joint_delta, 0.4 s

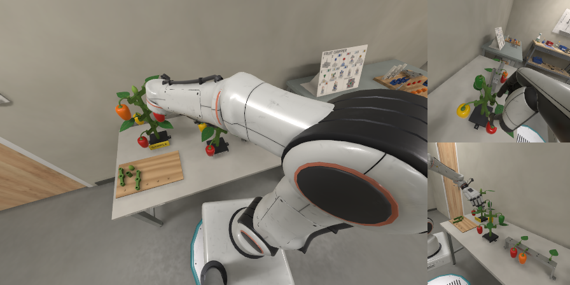R joints -40 -4 117 -73 92 112, 507 138 329, 34 1 -94, 20 -98 6, 31, tips 21 30 176, 22 103 178, 9 61 104, -14 57 93, -31 56 84. Torso joints 463. Base. Camera 14 150 801, 60 -6 -80, -9 -100 0

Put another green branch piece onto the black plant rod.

R365639404484606554499t500500500i500500500m500500501r500500500l500500500
